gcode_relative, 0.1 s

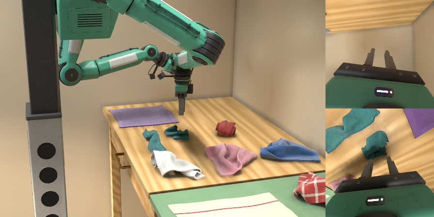R 437 62 245, -1 -2 -100, 39 92 -2, 42. L 541 305 349, 88 -4 -46, 17 96 23, 30. Base. Camera -136 -1748 846, 25 92 -30, 97 -26 0

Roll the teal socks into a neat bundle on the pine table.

T1 G91 G1 X4.4 Y5.6 Z-4.0 A0.4 B0.2 C3.1 S42.1
T2 G91 G1 X0.0 Y0.4 Z-0.1
